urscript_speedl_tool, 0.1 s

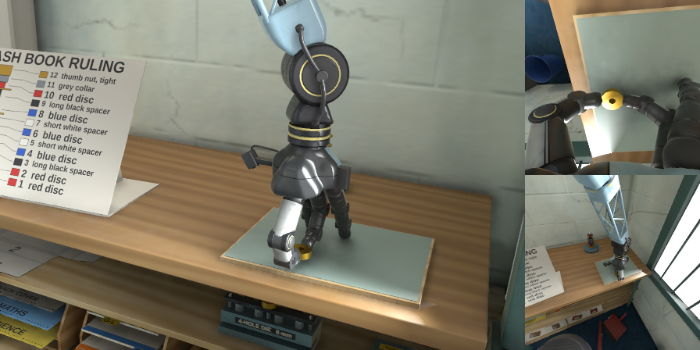R 75 365 718, 0 100 0, 48 0 87, 31, tips 0 -29 158, 30 112 167, 0 25 160, -30 112 167. Base. Camera 385, 1 32 95, 100 -5 0

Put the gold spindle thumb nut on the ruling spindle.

speedl(in_tool([0.027, 0.078, -0.129, -0.02, 0.00, 0.13]), a=5)
rq_move(228)
set_thumb([0.000, 0.000, 0.000])
set_index([0.000, -0.027, 0.019])
set_middle([0.000, 0.000, 0.000])
set_ring([0.000, -0.026, 0.019])
set_base([0.000, 0.000, 0.00])
